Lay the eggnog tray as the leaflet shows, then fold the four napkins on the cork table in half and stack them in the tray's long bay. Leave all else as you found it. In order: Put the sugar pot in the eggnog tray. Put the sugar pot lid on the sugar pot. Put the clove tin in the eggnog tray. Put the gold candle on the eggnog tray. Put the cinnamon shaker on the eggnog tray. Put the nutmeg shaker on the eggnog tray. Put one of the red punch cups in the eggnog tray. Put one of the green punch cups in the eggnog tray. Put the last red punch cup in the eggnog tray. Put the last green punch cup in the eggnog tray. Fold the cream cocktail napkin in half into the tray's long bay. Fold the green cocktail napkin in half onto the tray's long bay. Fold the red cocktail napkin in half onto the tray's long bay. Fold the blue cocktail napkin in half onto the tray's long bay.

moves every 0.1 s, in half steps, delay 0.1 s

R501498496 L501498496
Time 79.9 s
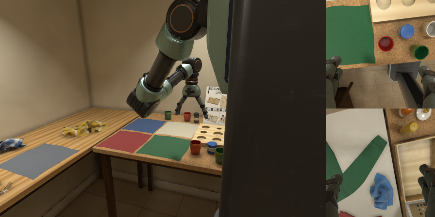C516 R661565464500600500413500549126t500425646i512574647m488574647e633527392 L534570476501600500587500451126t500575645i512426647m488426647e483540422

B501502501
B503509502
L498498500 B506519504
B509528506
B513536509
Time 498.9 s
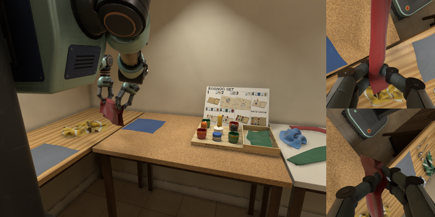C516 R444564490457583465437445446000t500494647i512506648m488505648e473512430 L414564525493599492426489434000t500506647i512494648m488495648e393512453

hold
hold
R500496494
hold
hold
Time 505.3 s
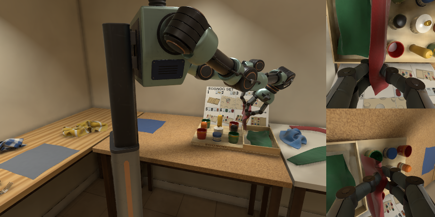C516 R612576491448583520422445529000t500494647i512506648m488505648e574522436 L627576534490599502406490533000t500506647i512494648m488495648e554523518

R494540499e506536500 L497540497e504536501
R497540497e506534500 L496540499e503536503
R499536498e504534499 L496536499e503534503
R497526497e504536501 L496526499e504532501
R497512497e504522501 L496512499e506518501
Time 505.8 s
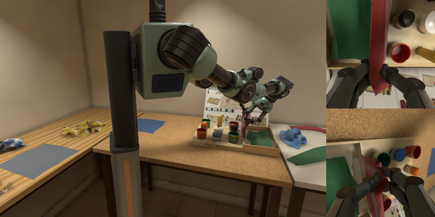C516 R612587491448583520422445529000t500494647i512506648m488505648e574533437 L627587534490599502406490533000t500506647i512494648m488495648e554534518

hold
hold
hold
hold
hold
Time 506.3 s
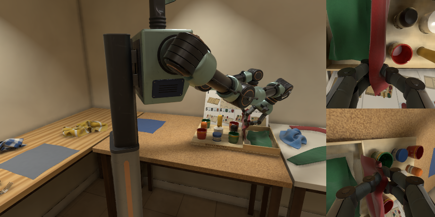C516 R612589491449583520422445529000t500494647i512506648m488505648e573537437 L627589534490599502406490533000t500506647i512494648m488495648e554538518

hold
hold
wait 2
R499502498500500498500 L499502496500500498500
R501508494 L503508495
R504512493499500496500 L506514493501500496500
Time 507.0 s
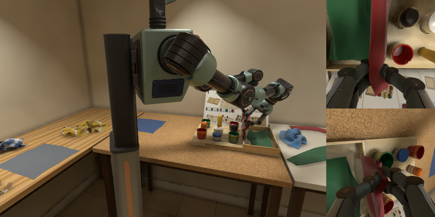C516 R612590491449584520421445529000t500494647i512506648m488505648e573537437 L627590534491600502406490533000t500506647i512494648m488495648e554538518

R508514492500500494500 L508514494500500494500
R508516492500500494500 L508518492500500494500
R508516492500502494500 L510516492500500492500
R510516492500502492500 L510516492500500492500
R511516490500500492500 L510516492500500492500
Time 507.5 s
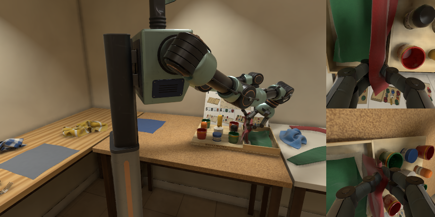C516 R615594489453586520419449530000t500494647i512506648m488505648e574537436 L631595532496600502406496532000t500506647i512494648m488495648e554538517

R510516492500500492500 L510514492500500492500
R510516492500500492500 L510516492500500492500
R511514490500500492500 L512516495500500492500
R513514491500502492500 L512516495500500492500
R513514491500502492500 L512514495500500492500
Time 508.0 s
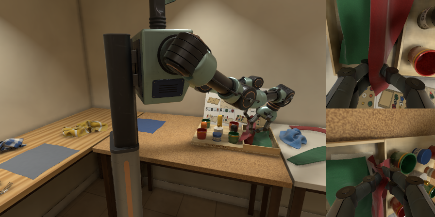C516 R619599487460589520415456530000t500494646i512506648m488505648e574538435 L635600531503600502405502532000t500506647i512494648m488495648e554539516

R511514490500500492500 L512514493500500492500
R512514493500500490500 L512514493500500490500
R512514493500502492500 L512514493500500490500
R510514492500502492500 L510514494500500492500
R510514492500500492500 L512512495500500492500
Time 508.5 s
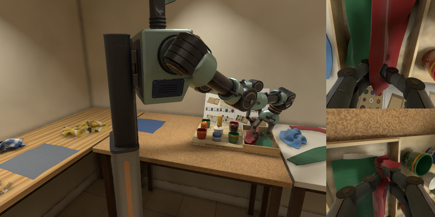C516 R624604485467592520413462531000t500494646i512506648m488505648e574539434 L639604529511599502406510532000t500506647i512494648m488495648e554539516

R510514492500500492500 L512514493500500490500
R512514493500500492500 L510514492500500490500
R510514492500502492500 L508516494500500492500
R510512492500502492500 L508514494500500494500
R508512494500500492500 L507510496501500494500
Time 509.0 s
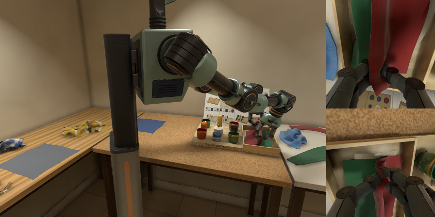C516 R628609484474594521410468531000t500494646i512506648m488505648e574540433 L643609528519598502407517532000t500506647i512494648m488495648e554539515

R506510493500500494500 L505508495501500494500
R501506494 L503506497500500494500
R501504496501500496500 L501504496
hold
L496496499
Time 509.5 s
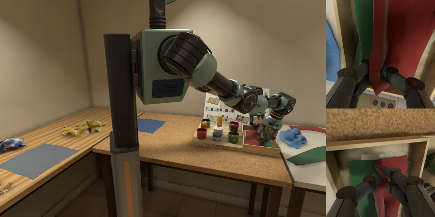C516 R630612483478595521409472531000t500494646i512506648m488505648e574541432 L645612527522597502408521532000t500506647i512494648m488495648e554538515

hold
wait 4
L494496499
hold
hold
R499496496t500509495i500492496m500493496 L497496497500500498500t500490495i500506497m500508496
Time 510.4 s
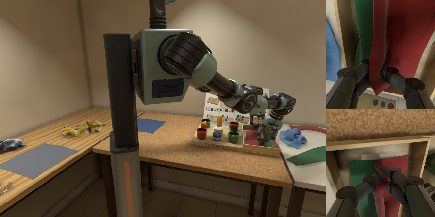C516 R630611483478595521409473531000t500494646i512506648m488505648e574541432 L646612527522597502408521532000t500506647i512494648m488495648e554538515

R501496496500500498500t500498498i500503498m500504498 L499496498t500502498i500496499m500497498
R501496494t500484499i500515499m500516499 L499498496501502496500t500515499i500485499m500485499
R501498496499500496500t500481499i500517499m500517499 L501496496t500518499i500483499m500485498
R501498496t500482500i500517500m500518500 L499498496500500498500t500518500i500483500m500481500
R501498496m500510500 L500496498499500496500t500510500i500490500m500489500
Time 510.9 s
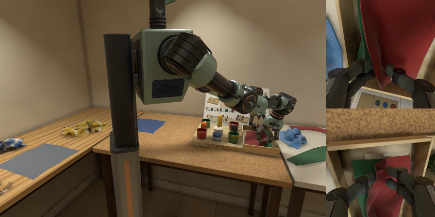C516 R631611483480596521408475531021t500480645i512518646m488518646e574541432 L647611527525597502408523533020t500520646i512482646m488484646e554539515

R503496495501502496500t500496500i500504500 L499498498
R503496495 L500496498501500496500t500501500
R499498496499500498500 L501496496
R501496496499500498500 L499498496501500496500
R501496496501500496500 L501496496
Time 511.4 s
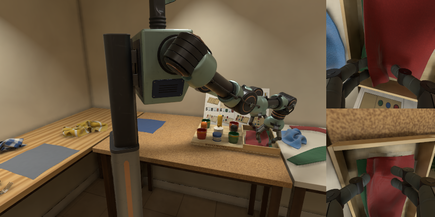C516 R633611482483596520408477532034t500473645i512525646m488525646e574542432 L648612526528596502409525533034t500526646i512475646m488475647e554539515

R501496494501500496500 L499498496499500498500
R503496495499500496500 L503494497499500496500
R505494495499500496500 L503496497501500494500
R505494495501500494500 L505494495501500494500
R505494495501500494500 L503494495499500496500
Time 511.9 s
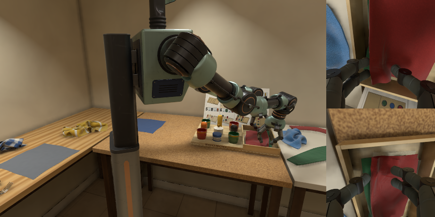C516 R635611481486597520407480532034t500473645i512525646m488525646e573543431 L650612526531595502410529533034t500526646i512475646m488475647e554539514

R505494495499500496500 L505492497500500494500
R505494495499502496500 L503494497
R505494495500502494500 L503496495499500496500
R505494495 L505494495500500494500
R501496496500500498500
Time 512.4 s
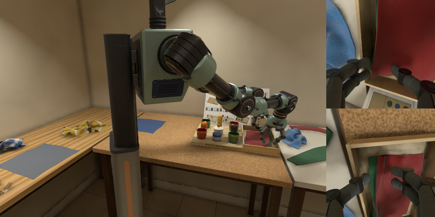C516 R637610480491598520407485533034t500473645i512525646m488525646e572545431 L653611525535594502411533533034t500526646i512475646m488475647e554539514

R499496496500500498500
hold
hold
R498490500 L494486499
R498482500 L492476500
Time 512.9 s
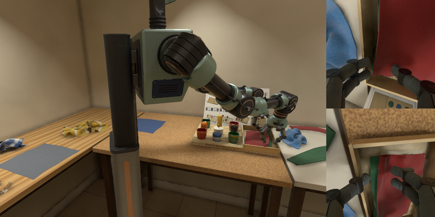C516 R638610480492598521407485533034t500473645i512525646m488525646e572545431 L653611524536593502412534533034t500526646i512475646m488475647e554539514

R498472500 L489466501500498500500
R496468499500498500500 L487462503500496502500
R498464501498494500500 L483458504499492506500
R501462502499490498500 L478460505498488510500
R503462503497486497500 L476464506497482514500
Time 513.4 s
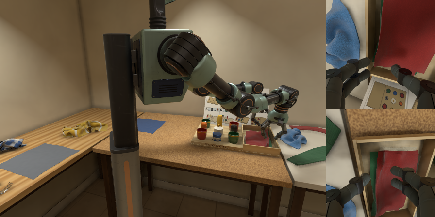C516 R638602481492598520406486530034t500473645i512525646m488525646e571545432 L650602525534594503410531529034t500526646i512475646m488475647e551544513

R503464503495480495500 L473466508496478516500
R503464503493476494500 L473466510494478517500
R503468505493474494500 L470466511494478517500
R505468505495474495500 L470466511496476517500
R505468503495476495500 L470468511495476519500
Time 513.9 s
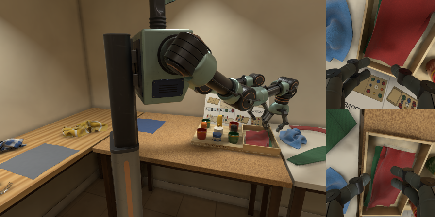C516 R640593482493599513401492511034t500473645i512525646m488525646e574539434 L643593528519598503402518509034t500526646i512475646m488475647e553541514

R505468503493476494500 L473468510494478517500
R503472503493476494500 L473470508494478517500
R501474502495480497500 L475474508494480515500
R500478502497484497500 L478478507497484512500
R500482500499488498500 L483484504498490508500
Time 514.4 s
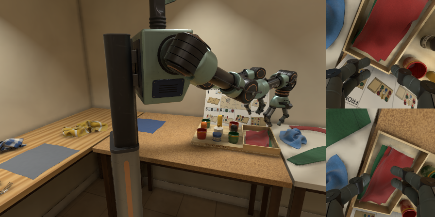C516 R642586483495600507401496490034t500473645i512525646m488525646e576532437 L637586531503600500401503488034t500526646i512475646m488475647e556535517

R500486500499492498500 L487488501499492506500
R499492498499496498500
L496496499
hold
hold
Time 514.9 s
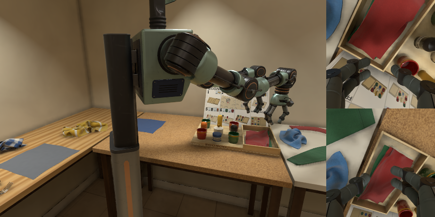C516 R642584483497600506401497485034t500473645i512525646m488525646e576531438 L635584531499600500401499483034t500526646i512475646m488475647e557533518

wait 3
L499498498
hold
L497498497
hold
hold
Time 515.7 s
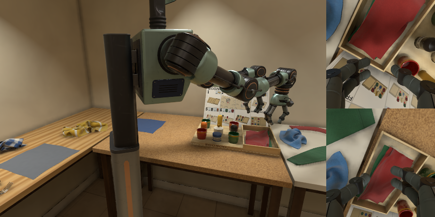C516 R642584483497600506401497485034t500473645i512525646m488525646e576531438 L635584531500600500401499483034t500526646i512475646m488475647e557533518

R496498499 B498499503
B493496512
B485491525
L492494498500500500500 B478486538
B471483549
